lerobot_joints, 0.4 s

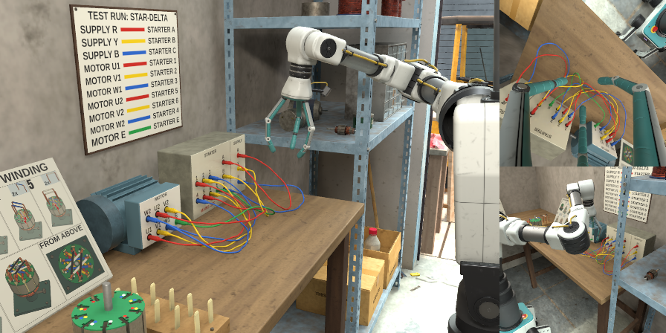R joints 103 71 -76 125 98 -102 -41, 513 -340 217, 14 0 -99, -9 100 -1, 72, tips 0 -42 200, 36 21 200, -37 21 200. Torso joints 278. Base. Camera 74 900 533, 40 -88 -27, -91 -41 -1
{"j1.pos": 103.3, "j2.pos": 71.4, "j3.pos": -75.8, "j4.pos": 124.8, "j5.pos": 97.5, "j6.pos": -101.7, "j7.pos": -41.1, "grip.pos": 41, "thumb_x.pos": 0.0, "thumb_y.pos": -42.3, "thumb_z.pos": 199.5, "index_x.pos": 36.4, "index_y.pos": 20.8, "index_z.pos": 199.6, "middle_x.pos": -37.1, "middle_y.pos": 21.2, "middle_z.pos": 199.7, "t1.pos": 278.4, "forward.pos": 0.0, "left.pos": 0.0, "turn_left.pos": 0.0}

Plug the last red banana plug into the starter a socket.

{"done": true}
